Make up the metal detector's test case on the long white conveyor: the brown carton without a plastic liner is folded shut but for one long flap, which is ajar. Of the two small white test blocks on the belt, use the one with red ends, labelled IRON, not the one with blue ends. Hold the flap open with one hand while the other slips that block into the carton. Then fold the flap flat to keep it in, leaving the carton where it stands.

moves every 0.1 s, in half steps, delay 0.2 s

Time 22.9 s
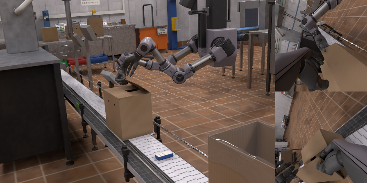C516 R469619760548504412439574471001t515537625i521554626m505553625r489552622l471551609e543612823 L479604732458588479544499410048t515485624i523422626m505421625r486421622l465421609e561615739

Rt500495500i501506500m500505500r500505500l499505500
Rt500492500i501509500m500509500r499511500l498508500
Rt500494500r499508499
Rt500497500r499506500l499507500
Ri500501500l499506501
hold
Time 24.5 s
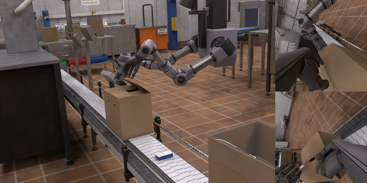C516 R466619766548504412440574471019t515530624i522563626m505563625r488563622l468564610e540609827 L481609733458588479544499410048t515485624i523422626m505421625r486421622l465421609e564619741

R529478560 L492534496
R531478554 L492534494
R528480548 L494532496
R522482543 L494530498
R515488529 L494526498
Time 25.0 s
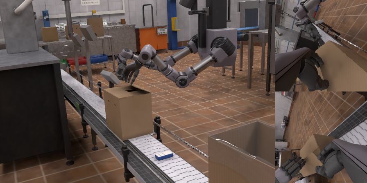C516 R469613783547505412439574471019t515530624i522563626m505563625r488563622l468565610e542616838 L480618732458588479544499410049t515485624i523421626m505421625r486421622l465421609e566623741

R507494512 L494526498
R502498502 L496524498
L498522498
L500516498
hold
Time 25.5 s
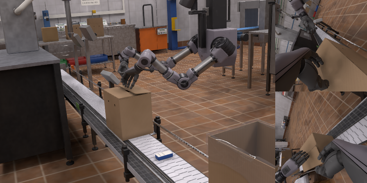C516 R473611790548505412439574471019t515530624i522563626m505563625r488563622l468565610e544619843 L478626732458588479544499410049t515485624i523421626m505421625r486421622l465421609e568626741

hold
L500506498
hold
Rt500497500i500503500m500503500r500503500l499503500 L500496498t500503500i500497500m500497500r500497500l499497500
Rt500494500i501506500m500507500r499507500l499506500 L500476500t500507500i501492499m500494500r499493500l499494500
Rt500490500i501510500m500510500r499510500l498508500 L500450498t500510500i501489499m500490500r499490500l499493500
